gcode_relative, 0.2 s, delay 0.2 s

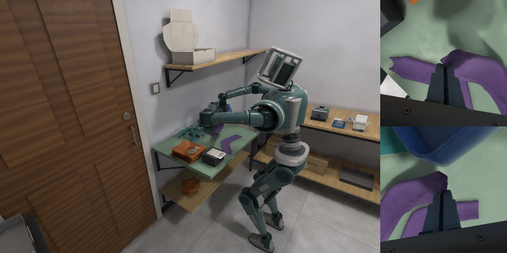R 512 -103 134, 0 -1 -100, -22 -98 1, 2. L 449 115 132, -1 1 -100, 70 -72 -1, 3. Base. Camera -264 1176 806, 60 -67 -43, -76 -65 -7

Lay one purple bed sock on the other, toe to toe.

T1 G91 G1 X-26.7 Y-1.7 Z-19.4 A0.7 B-0.3 C-1.2 S0.0
T2 G91 G1 X-23.0 Y3.3 Z-19.2 A-0.6 B-0.4 C-1.5 S0.0
